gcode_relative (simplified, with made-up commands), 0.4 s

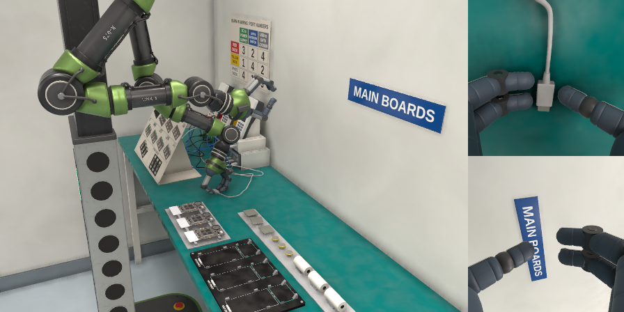R 388 -232 1263, 98 -4 20, -20 1 98, 21, tips 0 -20 129, 12 18 131, -12 19 131. L 316 90 800, 0 0 -100, -94 -35 0, 22, tips 0 20 129, 12 -19 130, -12 -20 130. Base. Camera -187 -1300 1557, 36 86 -38, 92 -38 0

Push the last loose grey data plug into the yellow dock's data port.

T1 G91 G1 X-0.4 Y-0.1 Z0.1 A0.0 B0.0 C0.0 S20.9
T2 G91 G1 X0.0 Y0.0 Z0.0 A0.0 B0.0 C0.0 S11.6
T2 M100 (thumb) 0.0 -6.2 -0.1
T2 M100 (index) 0.0 6.6 0.1
T2 M100 (middle) 0.0 8.3 0.1
